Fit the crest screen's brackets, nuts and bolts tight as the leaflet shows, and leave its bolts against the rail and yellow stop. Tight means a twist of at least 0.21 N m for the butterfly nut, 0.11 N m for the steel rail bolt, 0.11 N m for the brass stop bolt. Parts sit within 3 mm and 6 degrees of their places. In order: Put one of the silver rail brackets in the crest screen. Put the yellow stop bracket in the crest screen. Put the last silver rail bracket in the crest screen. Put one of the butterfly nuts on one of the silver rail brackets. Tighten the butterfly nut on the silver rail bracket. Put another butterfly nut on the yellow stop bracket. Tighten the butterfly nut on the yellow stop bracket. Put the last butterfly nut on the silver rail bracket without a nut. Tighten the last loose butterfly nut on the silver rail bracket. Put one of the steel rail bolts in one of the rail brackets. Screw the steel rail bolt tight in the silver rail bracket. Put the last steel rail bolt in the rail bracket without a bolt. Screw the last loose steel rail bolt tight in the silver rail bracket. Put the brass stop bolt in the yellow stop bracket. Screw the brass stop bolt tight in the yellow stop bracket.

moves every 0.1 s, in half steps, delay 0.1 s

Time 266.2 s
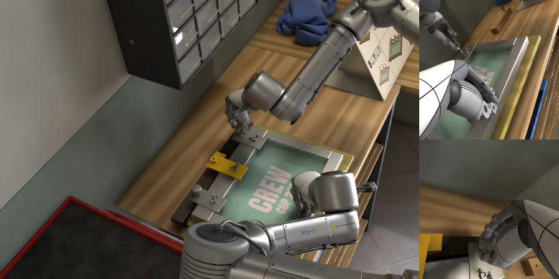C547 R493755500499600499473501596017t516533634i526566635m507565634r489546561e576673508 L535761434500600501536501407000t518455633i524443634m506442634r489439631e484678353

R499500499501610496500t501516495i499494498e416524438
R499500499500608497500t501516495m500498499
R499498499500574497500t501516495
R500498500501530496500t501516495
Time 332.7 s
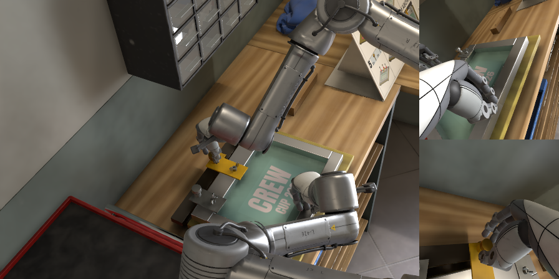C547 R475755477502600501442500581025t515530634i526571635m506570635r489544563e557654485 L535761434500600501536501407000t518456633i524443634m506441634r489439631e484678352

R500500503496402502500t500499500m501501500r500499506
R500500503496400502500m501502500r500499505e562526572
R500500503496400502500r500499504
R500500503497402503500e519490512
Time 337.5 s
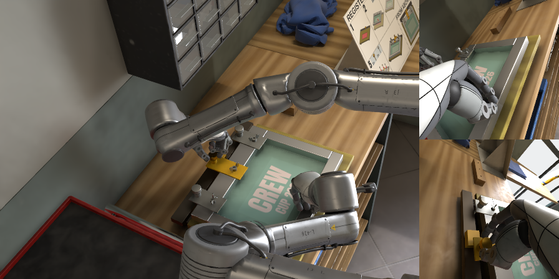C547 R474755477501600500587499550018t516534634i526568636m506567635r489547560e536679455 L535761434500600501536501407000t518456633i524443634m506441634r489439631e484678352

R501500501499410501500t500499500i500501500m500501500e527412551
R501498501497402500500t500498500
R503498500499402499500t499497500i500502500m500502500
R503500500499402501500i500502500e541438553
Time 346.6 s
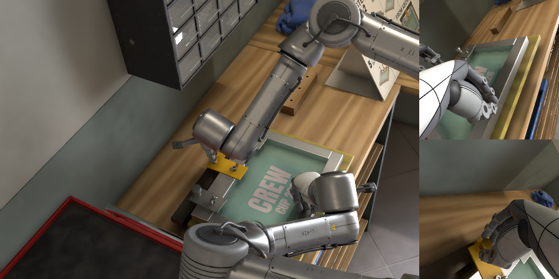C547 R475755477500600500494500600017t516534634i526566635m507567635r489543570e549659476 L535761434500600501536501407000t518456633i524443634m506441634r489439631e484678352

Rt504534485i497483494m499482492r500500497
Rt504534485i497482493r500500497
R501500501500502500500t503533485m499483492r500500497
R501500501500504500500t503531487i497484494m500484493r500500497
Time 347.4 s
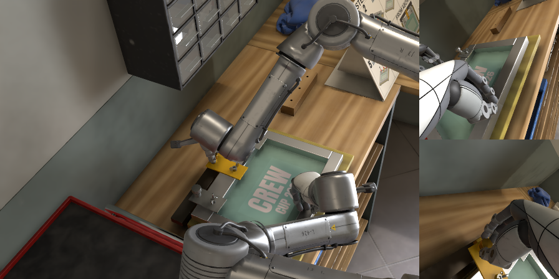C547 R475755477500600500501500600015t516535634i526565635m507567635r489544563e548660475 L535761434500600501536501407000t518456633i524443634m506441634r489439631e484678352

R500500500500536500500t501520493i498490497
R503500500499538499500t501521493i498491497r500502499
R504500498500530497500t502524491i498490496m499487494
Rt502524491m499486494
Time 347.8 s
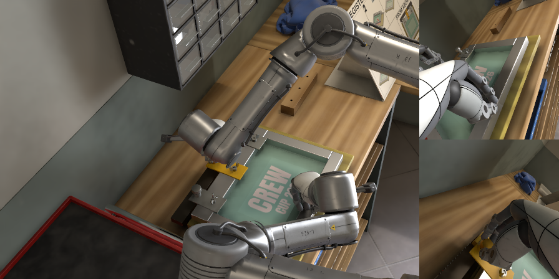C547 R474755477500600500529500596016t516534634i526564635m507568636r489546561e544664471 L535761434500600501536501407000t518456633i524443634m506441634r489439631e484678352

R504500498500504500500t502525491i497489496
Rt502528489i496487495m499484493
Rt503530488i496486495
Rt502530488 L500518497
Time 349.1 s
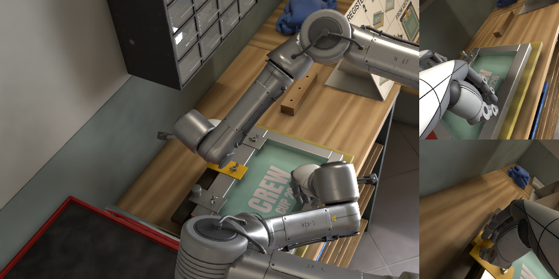C547 R474755477500600500532500595015t516535634i527565635m506567635r489547560e544664471 L534752433500600500537500407004t517460634i525440635m507439635r489439631e484670351

Rt501523492 L503488500
Rt501522492 L503494500
Rt501523492i497490496
Rt501523492
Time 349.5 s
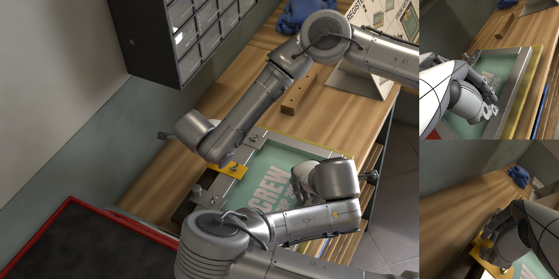C547 R474755477500600500532500595015t516535634i527565635m507567635r489547560e544664471 L534751433500600500537500407004t517460634i525440635m507439635r489439631e485668351

Rt501523492
Rt501524491i497489496
Rt501525491m499486494
Rt501526490i497488496 L501500501
Rt501526490
Rt501526490 L503500500
Rt501526490
Rt501526490 L503500500
Rt501525491
R503500500t501525491
R503500503t501525491
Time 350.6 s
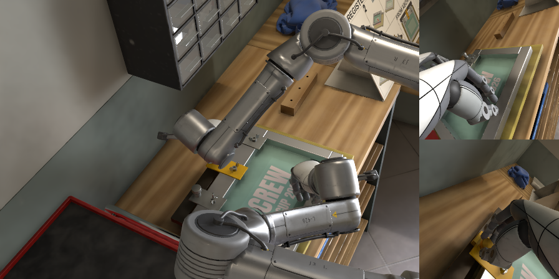C547 R474755477500600500531500595015t516534634i526564635m506567635r489547560e544664471 L534751434500600500537500407004t517460634i525440635m507439635r489439631e485669351

R504500504t501525491
R505500507t501525491i497489496m500487494
R505500510t501524491e496504496
R506500511t501524491i497490496
R505500510t501524492m499488495
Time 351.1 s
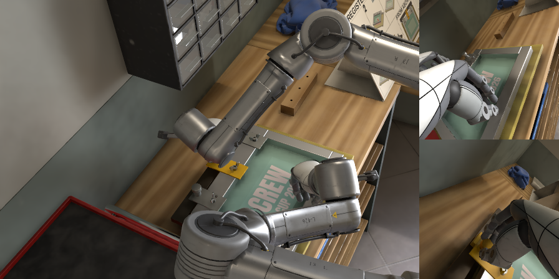C547 R475755478500600500532500595016t516533634i526564635m507566635r489547560e545664471 L534751434500600500537500407004t517460634i525440635m507439635r489439631e485669351

R505500510t501524491
R502500510t501527490
R501500511t501528490m500488495
R499500510t501530489
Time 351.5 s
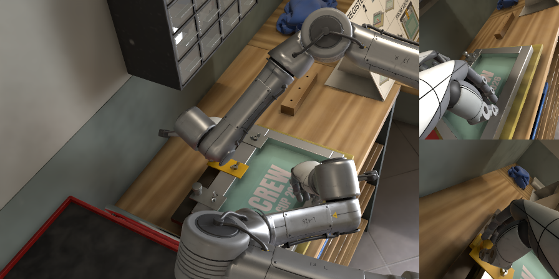C547 R475755479500600499532500595016t516533634i525563634m506566635r489547560e545664472 L535751433500600500537500407004t517460634i525440635m507439635r489439631e485669351

Rt501530488i498490496m500488494
R499500510t501529489i498491497
Rt501528490m500488495
Rt501529489i499492497m500489495
Rt501529489
Rt501527491i499494498m500490496
R499500507501498501500t500527491
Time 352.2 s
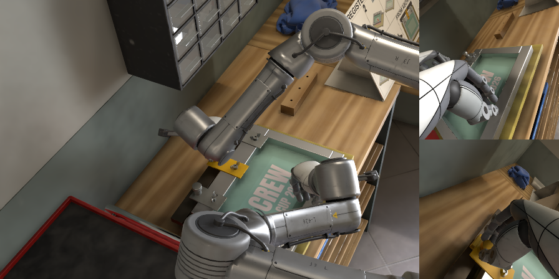C547 R475755479501600499532501595016t515532634i525562634m507565635r489547560e545664472 L535751433500600500537500407004t517460634i525440635m507439635r489439631e485669351

R497500506501496501500t500526491m499491496
R497500506501492501500t500525491m499491496
R497500506501490501500t500524492i499495498
R499500504501490501500t500525491i499494498
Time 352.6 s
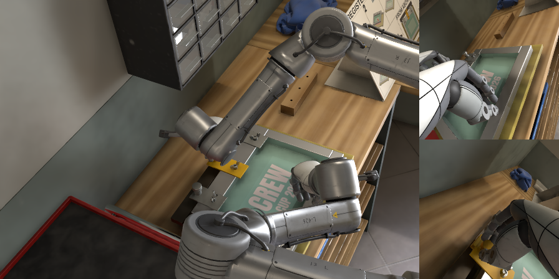C547 R475755479500600500526500596016t515532634i525562634m506565635r489547560e545663472 L535751434500600500537500407004t517460634i525440635m507439635r489439631e485669351

R499500504500492500500t500528490m500490496
R500500503t500528489i499493497m500489495
R500500503501498501500t500529489i498492497
R503500503t500528490
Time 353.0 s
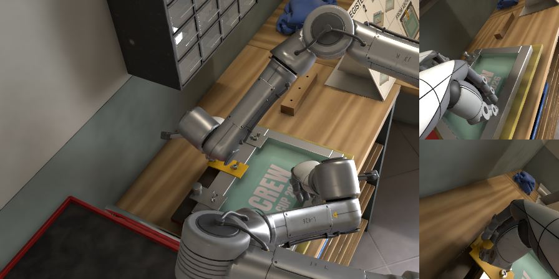C547 R475755479501600499523500597015t516533634i525563634m506566635r489547560e546663473 L535751434500600500537500407004t517460634i525440635m507439635r489439631e485669351

R503498503t501530489i498491497m500488495
Rt501530488m500487494
Rt500529489
Rt500528490m499488495
Rt500527490
Rt500521493i499493497m500491496
Rt500507498i500498499m501497499
Rt500499500i500501500m501500500
Rm500501500
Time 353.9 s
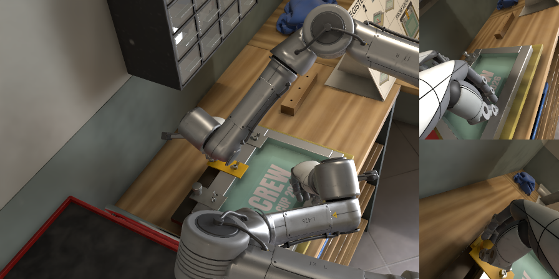C547 R475755479500600500523500597017t515532634i526563634m507566635r489547560e546663473 L534751434500600500537500407004t517460634i525440635m507439635r489439631e485669351

Ri500501500m500501500
Rt500501500i500502500m500501500
Rt500499499i500504500m500503500
Rt499495500i500508501m500507500r500499503
Rt499492499i500511501m500510500r500499506
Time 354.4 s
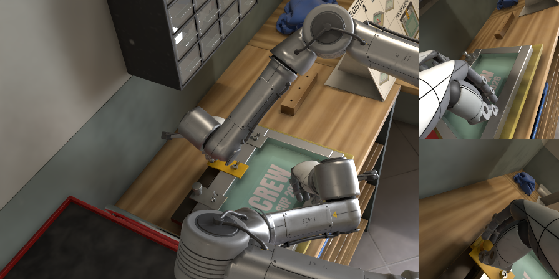C547 R475755479500600500523500597023t515529634i525567635m507569635r489547560e546663473 L534751434500600500537500407004t517460634i525440635m507439635r489439631e485669351

Rt498490500i500512501m500511500r500499506
R503498497t499494500i500509500r500499506
Rt500498500r500498505
Rr500498504
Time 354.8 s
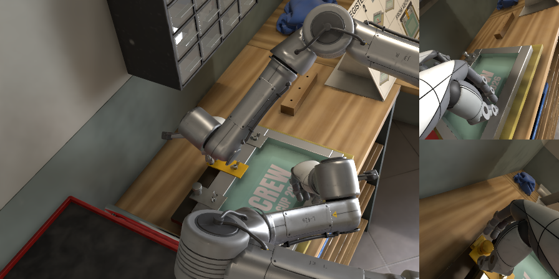C547 R475756479500600500523500597045t513519634i525580636m507581635r489545568e546662473 L535751434500600500537500407004t517460634i525440635m507439635r489439631e485669351

Rt500501500
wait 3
R503496497
hold
hold
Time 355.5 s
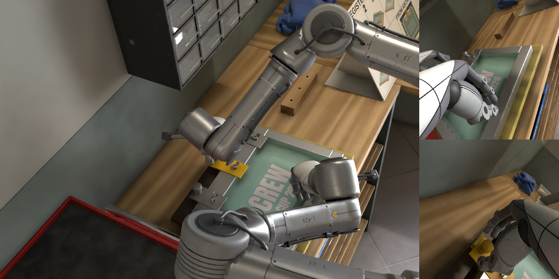C547 R475755479500600500523500597045t514520634i525581635m507581635r489543571e546662473 L534751434500600500537500407004t517460634i525440635m507439635r489439631e485669351

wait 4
R505498497
hold
R503496497
hold
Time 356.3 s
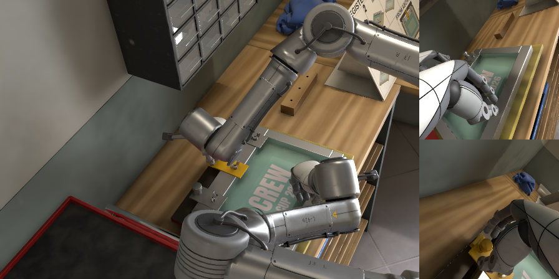C547 R475755479500600500523500597045t514520634i525581635m507581635r489543571e546662473 L535751434500600500537500407004t517460634i525440635m507439635r489439631e485669351

hold
R503490500t500498500i500502500m500502500 L501490499t500502500i500497500m500498500r500498500
R503480500i500503500m500503500 L501476499t499506500i500494500m500494500r500494500
R504466498 L504460498t499509500i500491500m500491500r500491500
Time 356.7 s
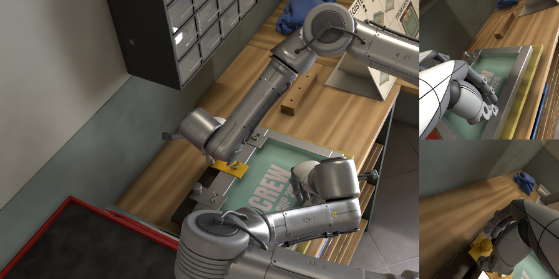C547 R475755479500600500523500597045t514520634i525581635m507581635r489543571e546662473 L534750434500600500537500407005t517460634i525439635m507439635r489438631e485668351

R507456498t500499500i500501500 L503448500t498511500i500489500m500489500r500490500
R511448497t500499500e510468498 L501440499t498511500i500489500m500489500r500489500e512442487
R515444495 L503442497t498511500i500489500m500489500r500489500
R519442490 L501454499t498511500i500489500m500490500r500489500
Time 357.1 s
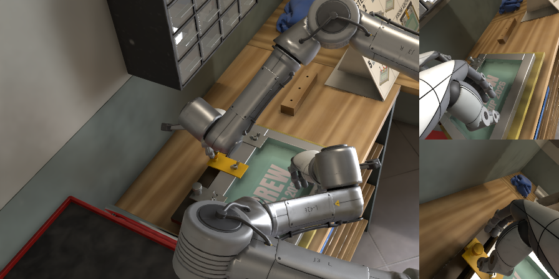C547 R476746478500600500523500597049t513518634i525584635m507584635r489543571e549656474 L535741434500600500536500407028t515471634i525427635m507427635r489427631e486659349

R523444489499498499500 L503470500
R526448486
R527456484 L500494500t500501500
R523470483500502500500 L501498499
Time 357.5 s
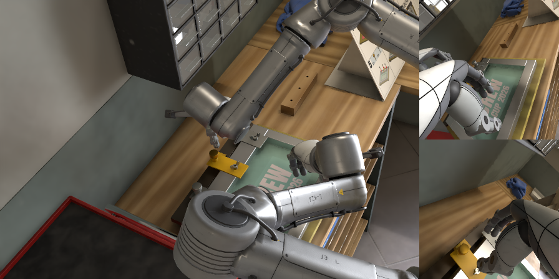C547 R481733476500600500521500598050t513518634i525584635m507584635r489543571e554645476 L535734434500600500537500407049t513482634i525416635m507417635r489416631e488652347

R516482488
R509492492
hold
R501498499
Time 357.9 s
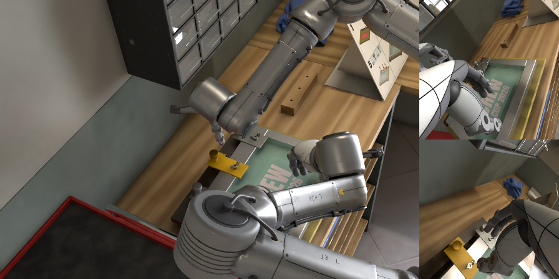C547 R484730474500600500522500597050t513518634i525584635m507584635r489543571e556643476 L535733434500600500537500407049t513482634i525416635m507417635r489416631e488652347

hold
hold
hold
hold
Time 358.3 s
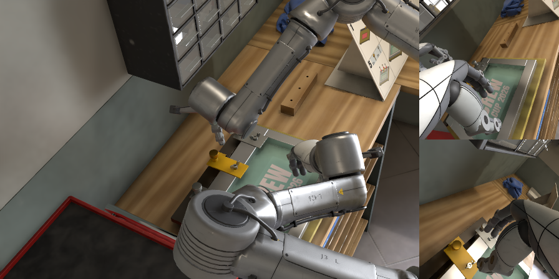C547 R484730474500600500522500597050t513518634i525584635m507584635r489543571e555643476 L535734434500600500537500407049t513482634i525416635m507417635r489416631e488652347

hold
hold
hold
hold
